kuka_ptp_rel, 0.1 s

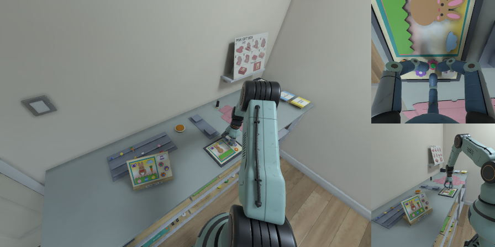R joints 48 54 85 5 37 -21, 371 -429 26, -1 0 -100, 86 -52 0, 18, tips 0 -17 133, 15 8 133, -14 9 133. Torso joints 312. Base. Camera 38 164 769, 60 -41 -68, -56 -83 0

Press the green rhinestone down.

GRIP(16.5)
SET_thumb({thumb_x 0.0, thumb_y 3.7, thumb_z 0.0})
SET_index({index_x -2.5, index_y -1.1, index_z 0.0})
SET_middle({middle_x 2.6, middle_y -1.5, middle_z 0.0})
